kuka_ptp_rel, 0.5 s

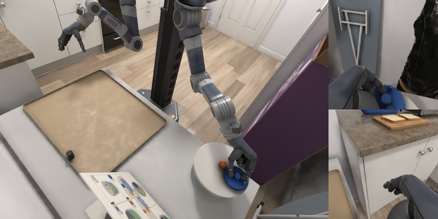R joints -65 18 70 129 -17 -90 41, 448 -198 159, 33 38 -86, 67 -74 -7, 96, tips 15 -12 123, 21 106 124, 4 106 125, -13 107 122, -28 104 102. L joints 76 43 -30 73 -8 -66 90, 384 760 148, 56 33 -76, 51 -86 1, 15, tips 16 -26 124, 15 -67 125, 7 -45 65, -10 -43 57, -22 -41 52. Torso joints 507. Base. Camera 786 674 726, -55 -37 -75, -68 72 14

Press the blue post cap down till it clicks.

R: PTP_REL {A1 0.02, A2 -0.03, A3 0.04, A4 0.01, A5 0.07, A6 0.00, A7 -0.02}
L: PTP_REL {A1 -0.12, A2 0.56, A3 0.30, A4 0.49, A5 0.30, A6 -0.96, A7 -0.43}
L: GRIP(16.9)
L: SET_index({index_x -0.9, index_y -0.5, index_z -0.3})
L: SET_middle({middle_x 0.0, middle_y 1.0, middle_z 1.9})
L: SET_ring({ring_x 0.1, ring_y 0.1, ring_z 2.8})
L: SET_little({little_x -0.4, little_y 0.0, little_z 1.9})
